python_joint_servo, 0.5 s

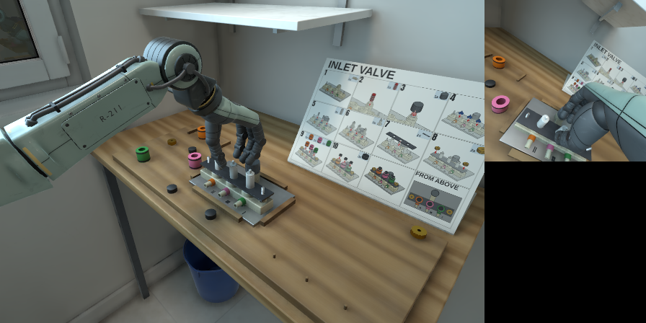R joints 53 -1 109 0 -71 5, 397 -382 116, 5 2 -100, 55 -84 1, 28, tips 19 33 149, 27 80 150, 5 80 150, -16 80 145. Torso joints 784. Base. Camera -176 -351 448, 85 -8 -52, -11 -99 -2
arm.servo_j([0.928, -0.012, 1.903, 0.008, -1.234, 0.080])
arm.gripper.move(0.028)
arm.move_thumb(0.019, 0.033, 0.149)
arm.move_index(0.027, 0.080, 0.150)
arm.move_middle(0.005, 0.080, 0.150)
arm.move_ring(-0.016, 0.080, 0.145)
torso.move(0.784)
base.move(0.000, 0.000, 0.000)

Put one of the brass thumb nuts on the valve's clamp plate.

arm.servo_j([0.928, 0.003, 1.953, 0.009, -1.300, 0.080])
arm.move_thumb(0.020, 0.033, 0.149)
arm.move_middle(0.006, 0.080, 0.150)
